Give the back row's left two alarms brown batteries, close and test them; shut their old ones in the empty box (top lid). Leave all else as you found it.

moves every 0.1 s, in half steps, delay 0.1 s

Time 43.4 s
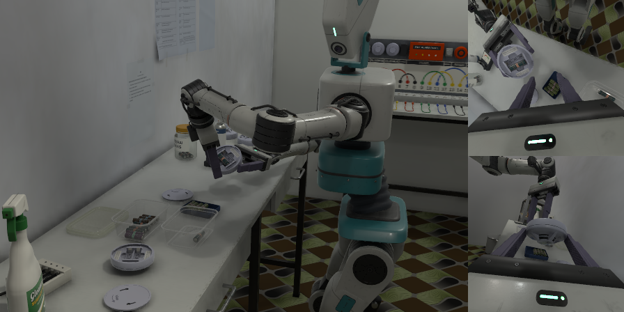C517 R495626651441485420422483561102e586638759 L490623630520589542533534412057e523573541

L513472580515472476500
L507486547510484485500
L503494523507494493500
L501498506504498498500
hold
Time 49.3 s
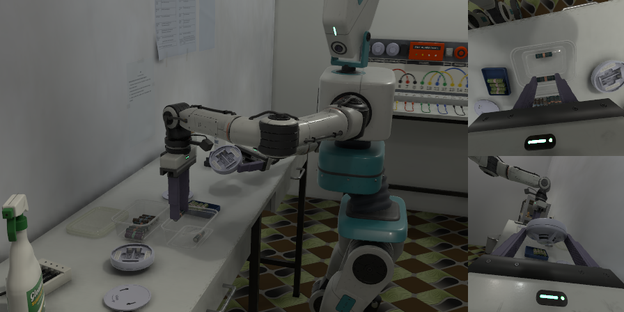C517 R496626650441485420422483561102e586637759 L466644586500600500468500405047e525575539

L500554500
L500536500500502500510
Re500500502 L500518500e500498502
L500506500
hold
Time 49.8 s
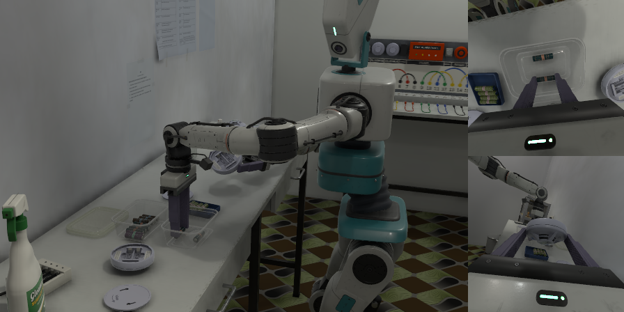C517 R495626651441485420422483561102e586637759 L466655586500600500467500406055e525578539

hold
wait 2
L500488500
L500476500
L500456500
L500440500500498500500
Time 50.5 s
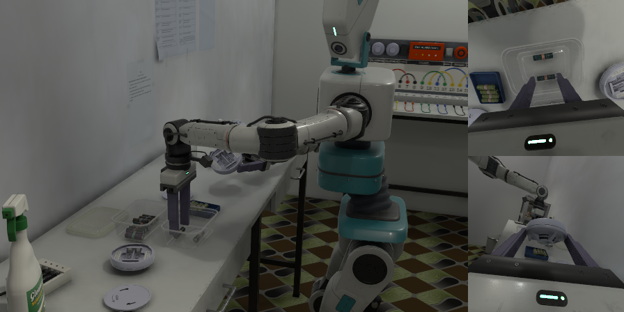C517 R496626650441485420422483561102e586637759 L466652586500600500467500406057e525577539

L498434502502494500500
L495438506504488498500
L484452514509470495500
L473468525513450491500
L462482534515434488500e473488529
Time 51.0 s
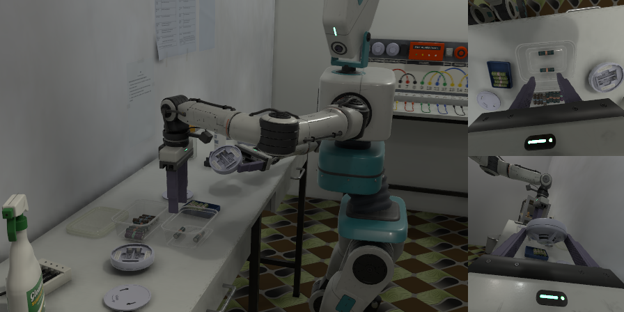C517 R496626650441485420422483561102e586637759 L465636587501600504478504402057e524573540

L457494539518422482500
L455502541519416478500
L457510539517416476500
L457514539515418474500
L457518539516420470500
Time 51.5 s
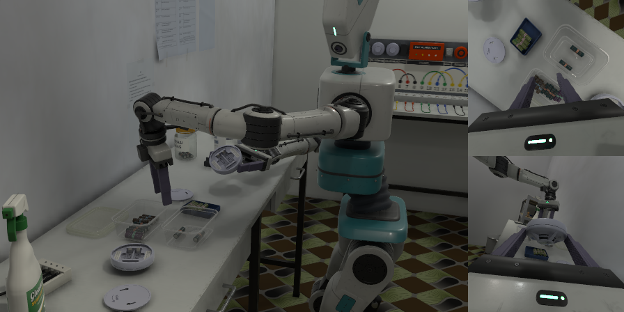C517 R495626650441485420422483561102e586637759 L453635597509597523549516415057e515573550

L460520536514426467500e470512549
L464516530509436471500
L475510521506454479500
L487508513504472486500
L493504505503486494500
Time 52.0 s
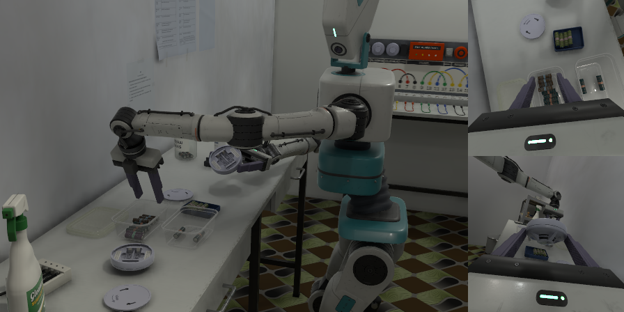C517 R495626651441485420422483561102e586638760 L444639606515590541592502462057e507577562

hold
hold
L498498500
hold
hold
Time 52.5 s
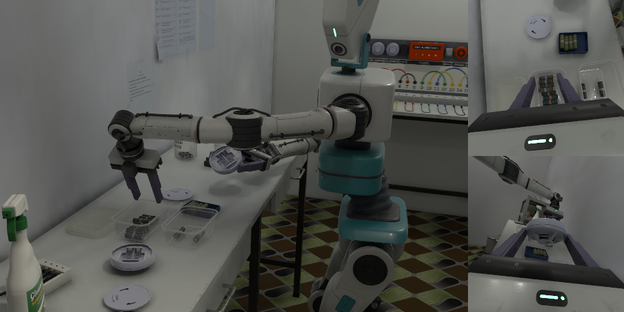C517 R496626650441485420422483561102e586638760 L443640607515589543595500468057e507578563

hold
L498506504502500502478
L495512508501500506500
L493520511503502510500
L493526511503502510500
L495534506
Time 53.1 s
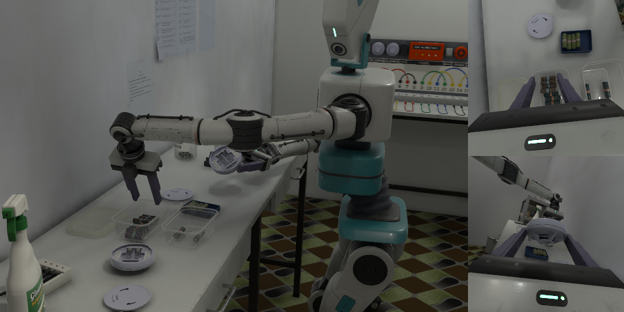C517 R496626650441485420422483561102e586638760 L442642609511589544594505467057e507579561

L498536502502500502500
L500534500
L500530500
L500522500
L500514500500500500508
